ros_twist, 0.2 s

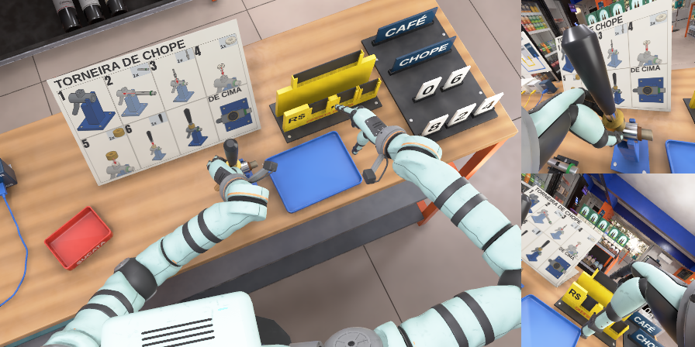R 528 -295 1081, 26 32 -91, 88 32 36, 61, tips 13 -10 103, 13 89 104, 6 37 63. L 486 -49 990, 38 -25 -89, -54 -84 0, 30, tips 11 -17 104, 18 -60 105, 3 -59 105. Base. Camera 18 -85 2197, 35 -2 -94, -5 -100 0

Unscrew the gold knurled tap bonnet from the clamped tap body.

right_twist: {linear: {x: 0.000, y: 0.000, z: 0.000}, angular: {x: 0.00, y: 0.00, z: 0.00}}
right_gripper: {position: 0.061}
right_thumb: {thumb_x: 0.000, thumb_y: 0.000, thumb_z: 0.000}
right_index: {index_x: 0.000, index_y: 0.000, index_z: 0.000}
right_middle: {middle_x: 0.000, middle_y: 0.000, middle_z: 0.000}
left_twist: {linear: {x: 0.000, y: -0.001, z: -0.005}, angular: {x: -0.02, y: 0.03, z: -0.24}}
left_gripper: {position: 0.031}
left_thumb: {thumb_x: -0.002, thumb_y: 0.013, thumb_z: -0.001}
left_index: {index_x: -0.002, index_y: -0.013, index_z: 0.000}
left_middle: {middle_x: -0.002, middle_y: -0.012, middle_z: -0.003}
cmd_vel: {linear: {x: 0.000, y: 0.000}, angular: {z: 0.00}}
